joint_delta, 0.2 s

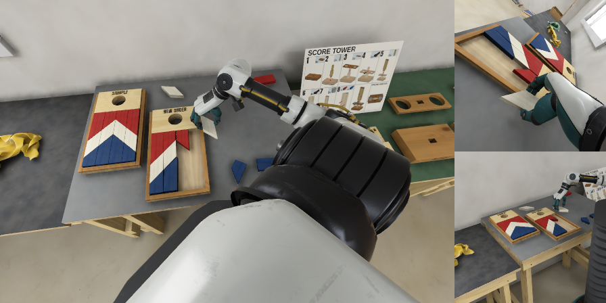R joints -3 51 109 75 -70 -41, 394 -348 68, 0 0 -100, 59 81 0, 40, tips 15 19 124, 24 74 125, 7 74 125, -10 42 56, -22 42 51. Torso joints 422. Base. Head -48 60. Camera 37 -55 667, 33 -37 -87, -74 -67 0

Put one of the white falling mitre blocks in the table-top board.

R500373586361432576485t501514497i499492499m500493498r500500500l500500500 B500500500
